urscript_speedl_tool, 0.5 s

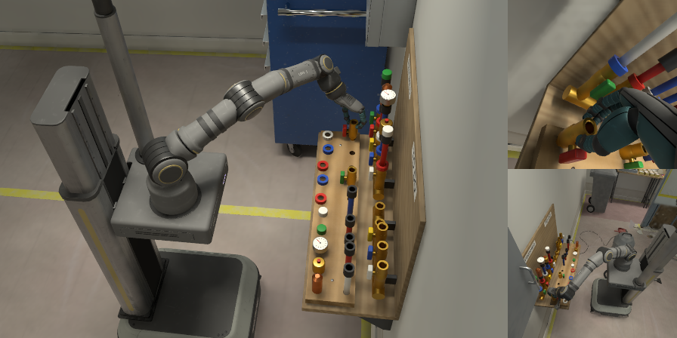R 224 1253 1249, 6 100 -5, 82 -7 -57, 20, tips 12 23 104, 20 55 106, 5 56 105. Base. Camera 1348, -5 76 65, 100 7 0

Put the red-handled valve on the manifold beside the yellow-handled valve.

speedl(in_tool([-0.148, 0.049, -0.109, 0.00, 0.00, 0.00]), a=5)
rq_move(240)
set_thumb([0.001, 0.007, -0.003])
set_index([0.000, -0.006, -0.003])
set_middle([-0.001, -0.005, -0.002])
set_base([0.000, 0.000, 0.000])
